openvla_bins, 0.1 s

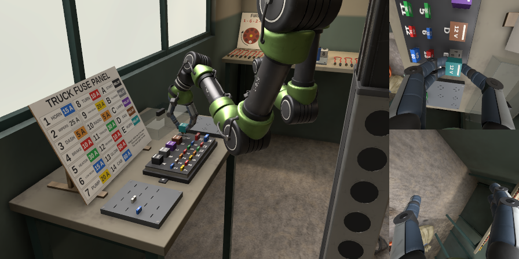R 283 -103 1620, -12 47 88, -31 -86 41, 126, tips 0 -75 146, 12 74 147, -12 74 147. L -41 -15 1252, 7 92 39, -93 -8 36, 22, tips 0 19 144, 12 -20 147, -12 -20 147. Base. Camera 572, 0 -91 -41

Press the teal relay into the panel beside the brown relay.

128 128 128 128 128 128 255 128 128 128 128 128 128 128 128 128 128 129 128 128 128 128 14 128 128 128 128 128 128 128 128 128 128 128 128
